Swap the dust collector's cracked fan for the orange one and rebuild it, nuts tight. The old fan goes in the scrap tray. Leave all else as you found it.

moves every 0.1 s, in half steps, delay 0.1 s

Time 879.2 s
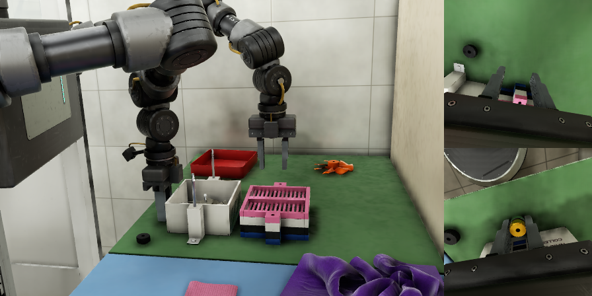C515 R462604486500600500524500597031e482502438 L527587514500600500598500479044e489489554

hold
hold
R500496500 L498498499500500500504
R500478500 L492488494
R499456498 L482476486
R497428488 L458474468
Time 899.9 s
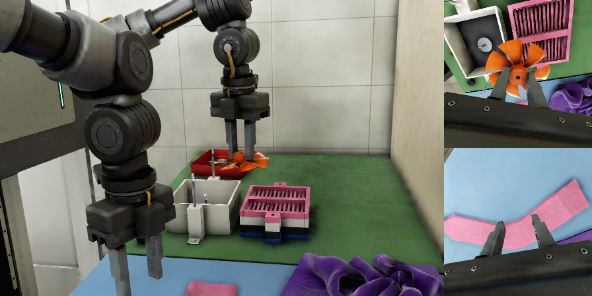C515 R467585386500600500563500577046e436487342 L504565465500600500581500442029e511476525

L424482403
L426486404
L432492411
L449504435
L468512459
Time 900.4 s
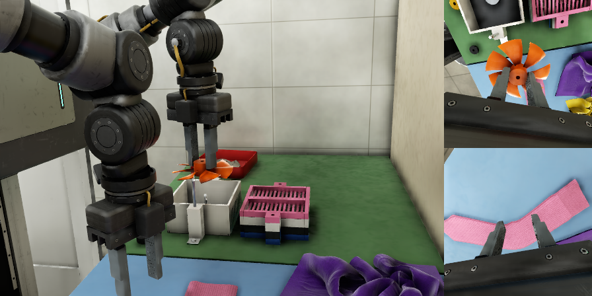C515 R467585386500600500563500577046e436487342 L486561442500600500581500442029e506471498

L485512481
hold
L500500500
hold
hold
L500500500 B500500504
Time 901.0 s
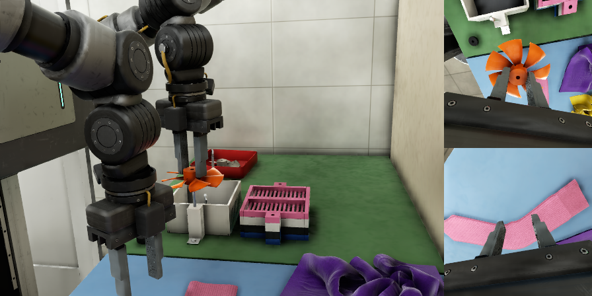C515 R467585386500600500563500577046e436487342 L483563438500600500581500442029e505473492

B500500515
B500500531
R501500504 L501500504 B500500547
R504500505 L502500506 B499500558
B499500565
